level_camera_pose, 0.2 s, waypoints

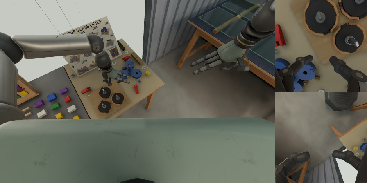R 356 395 298, 0 100 0, -100 0 -1, 45, tips 0 -32 129, 23 101 131, 0 31 130, -23 101 131. L -166 630 367, 5 100 0, -99 5 -10, 37, tips 0 28 145, 23 -103 129, 0 -26 146, -23 -102 129. Base. Camera 725, 0 91 42, 100 0 0
R589599325500600500400500499045t500500500i500500500m500500500r500500500 L459657342505600500401505490037t500500500i500500500m500500500r500500500 B500500500

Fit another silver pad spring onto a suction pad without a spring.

R589599324500600500400500499045i500503497r500503497 L471659345505600500401505490037
